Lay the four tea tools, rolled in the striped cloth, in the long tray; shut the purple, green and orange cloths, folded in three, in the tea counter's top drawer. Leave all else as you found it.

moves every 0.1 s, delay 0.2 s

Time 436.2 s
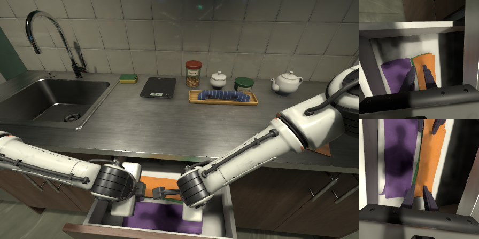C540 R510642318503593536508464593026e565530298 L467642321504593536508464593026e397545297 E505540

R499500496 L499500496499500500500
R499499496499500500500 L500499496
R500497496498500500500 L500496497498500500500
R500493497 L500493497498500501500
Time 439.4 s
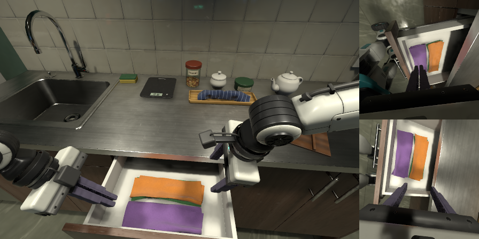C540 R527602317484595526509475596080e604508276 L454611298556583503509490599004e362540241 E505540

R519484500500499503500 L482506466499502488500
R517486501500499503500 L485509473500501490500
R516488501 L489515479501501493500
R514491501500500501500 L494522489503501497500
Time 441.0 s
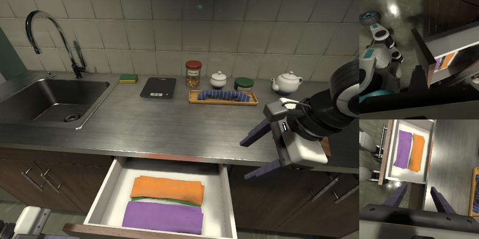C540 R544589317476594526509476597080e621511259 L444630281571570511509476597000e362539223 E505540

L500500502500500501500
R501500500 L501500505501500502500
L501500507502500502500
L501501510502499502500
L501501515503498503500
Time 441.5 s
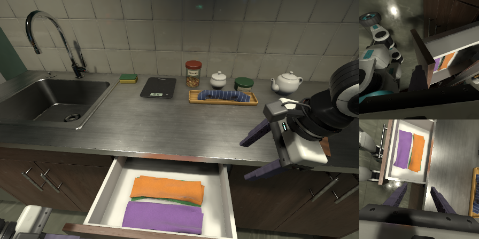C540 R544589317476594526509476597080e622511259 L444630282570571511509475596000e362539224 E505540

L501502518504498504500
L501502520505498505500
L501503522505498505500
L501503524505498506500
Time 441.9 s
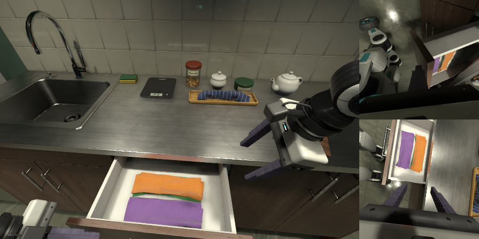C540 R544589317476594526509476597080e622511259 L445631289565574517509471595000e362539229 E505540

L501503526506498506500
L501503527506497506500
L501504528508496506500
L501504528510496506500
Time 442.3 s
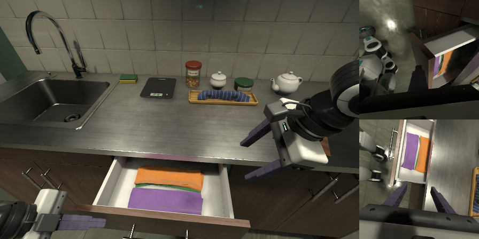C540 R544589317476594526509476597080e622511259 L446632297559578523509465593000e362540237 E505540

L501504526510496506500
L502504526511496505500
L502504526512497505500
L502504525511497506500
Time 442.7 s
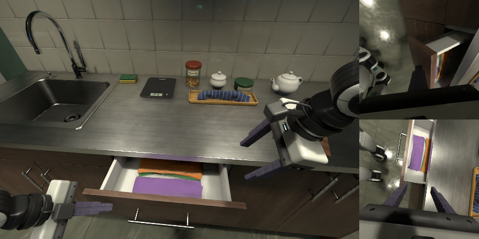C540 R544589317476594526509476597080e622511259 L446634310548578540507451587000e363542245 E505540

L502504526511496506500
L503503527512496505500
L502503527512496504500
L502502526511497502500
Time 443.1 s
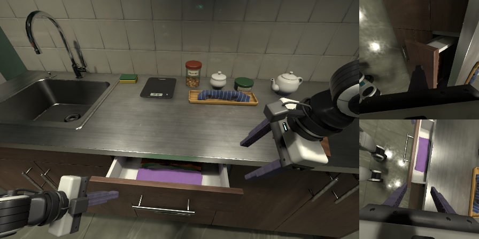C540 R544589317476594526509476597080e622511259 L447635320540574554507439579000e365546254 E505540

L502502526510497502500
L502502526510497501500e508510518
L502502525509498501500e508510516
L502502524509498501500e509513514
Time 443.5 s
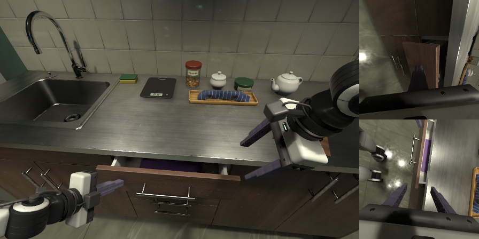C540 R544589317476594526509476597080e622511259 L449636331534565568506427568000e368551261 E505540

L502502521508498501500
L501502519507498501500
L501502517506499501500
L501502515505499501500
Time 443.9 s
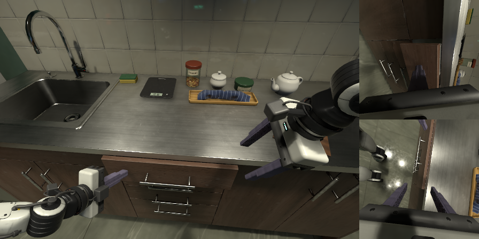C540 R544589317476594526509476597080e622511259 L450636340531556577504418558000e372556266 E505540

L501502511504499501500
L500502508503499501500
L500502506
L500502505
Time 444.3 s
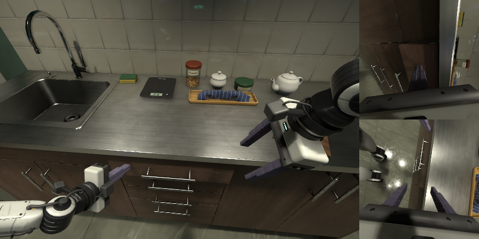C540 R544589317476594526509476597080e622511259 L450636345529550582504414551000e374559269 E505540

L500502503500500500500
hold
hold
hold
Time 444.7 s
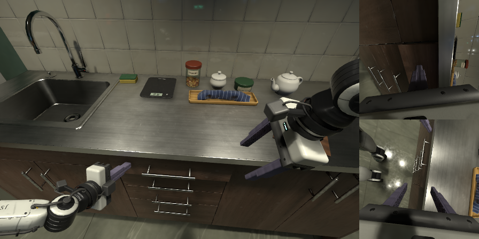C540 R544589317476594526509476597080e622511259 L450636347529548583504413549000e374559269 E505540

hold
L500502501
L500502502
L500502504
L500502505
L500502505
L500502505
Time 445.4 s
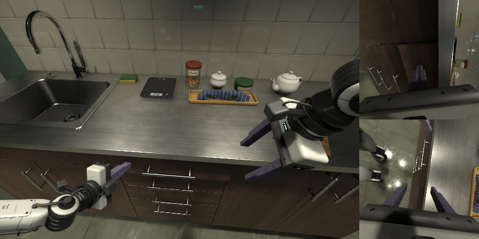C540 R544589317476594526509476597080e622511259 L450636348529548583504413549000e374559270 E505540

L500502504
L500501504
L500501504
L500500504
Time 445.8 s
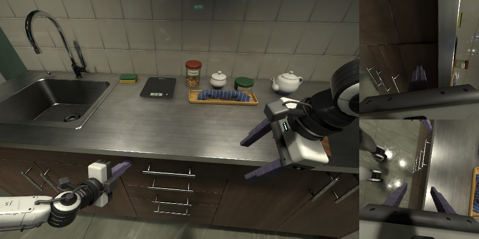C540 R544589317476594526509476597080e622511259 L450636350529549582504413550000e375559270 E505540

L501500504
L501500504
L501500503
L500500503
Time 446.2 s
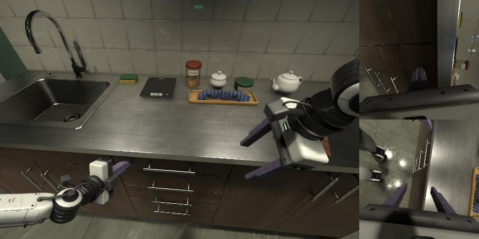C540 R544589317476594526509476597080e622511259 L450637352529549582504413550000e375560271 E505540

L500500504
L501500504
L501500505
L501500507
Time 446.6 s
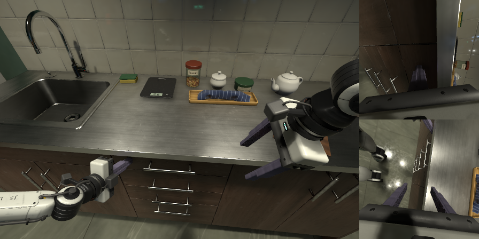C540 R544589317476594526509476597080e622511259 L451637353529549582504414550000e376560272 E505540

L501500508
L500501501500500500500
hold
L501500501
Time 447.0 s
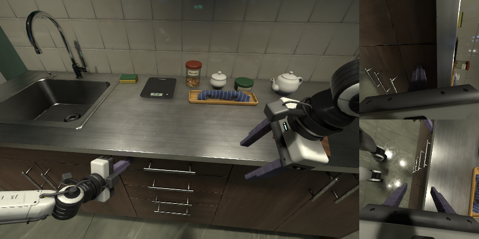C540 R544589317476594526509476597080e622511259 L451637353529549582504414550000e376560272 E505540

hold
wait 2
L500499497
L500497492
L498495484498501500500
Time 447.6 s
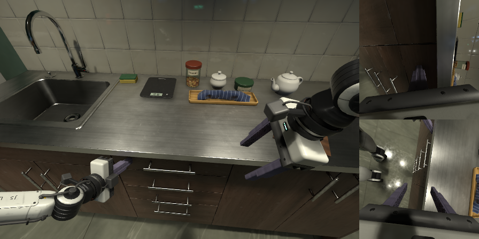C540 R544589317476594526509476597080e622511259 L451636352528549582504414550000e376560271 E505540

L496492478497501500500
L495491476497501500500
L495491475497500500500
L496491475497500500500
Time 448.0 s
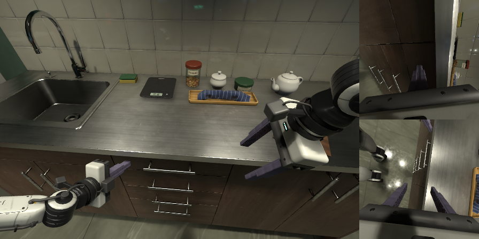C540 R544589317476594526509476597080e622511259 L449634345529552580505415553000e371556266 E505540

L497491477497501500500
L497493483
L498496489
L499499495499500500500
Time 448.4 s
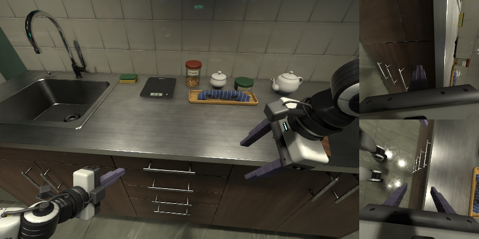C540 R544589317476594526509476597080e622511259 L447630335530555578505418556000e368552259 E505540

hold
hold
hold
L499499498499500500540
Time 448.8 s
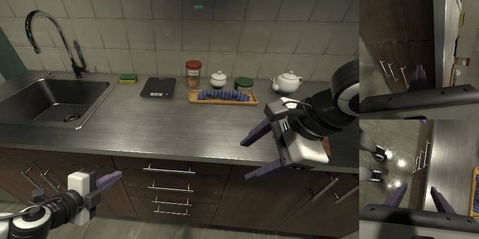C540 R544589317476594526509476597080e622511259 L447629332530556577505418557000e367551258 E505540

L498497495498501500540
L497495492495502499540
L496493488493502499540
L495489485490503499540
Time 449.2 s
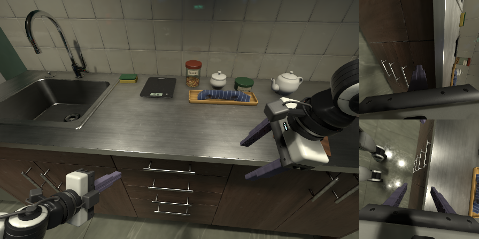C540 R544589317476594526509476597080e622511259 L446628330531559575506420560001e366549255 E505540

L495486483488503498540
L496484486488503498539
L496484489487502498500
L497484492487502498500
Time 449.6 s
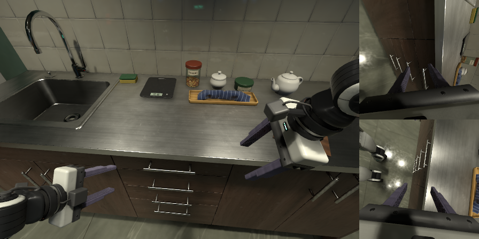C540 R544589317476594526509476597080e622511259 L444622324535569563507431572080e363542246 E505540

L498485493488502499500
L499489494491502499500
L499493496494501499500
L500496498496500499500
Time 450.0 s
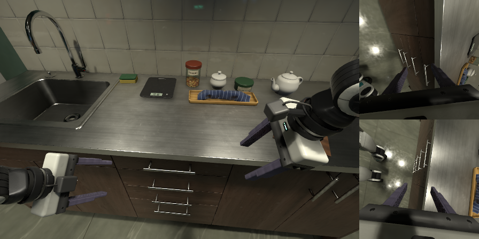C540 R544589317476594526509476597080e622511259 L443616321538578549508444582080e362540242 E505540

L500499499
hold
hold
hold
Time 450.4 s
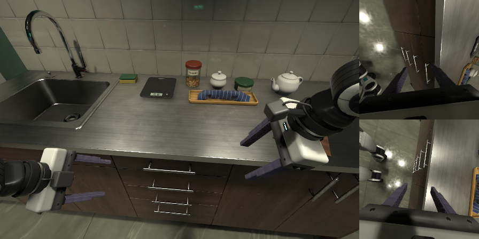C540 R544589317476594526509476597080e622511259 L443615320539579547508447584080e362539241 E505540

hold
hold
hold
hold
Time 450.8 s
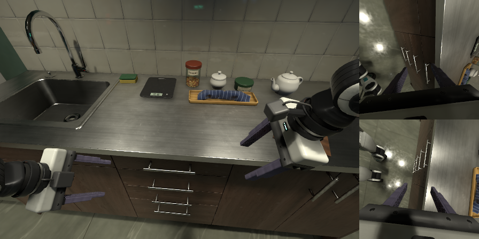C540 R544589317476594526509476597080e622511259 L443615320539579547508447584080e362540241 E505540

hold
hold
hold
hold
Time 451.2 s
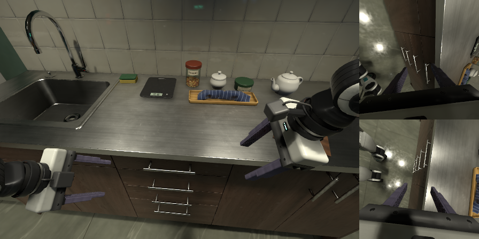C540 R544589317476594526509476597080e622511259 L443615320539579547508447584080e362540241 E505540

done
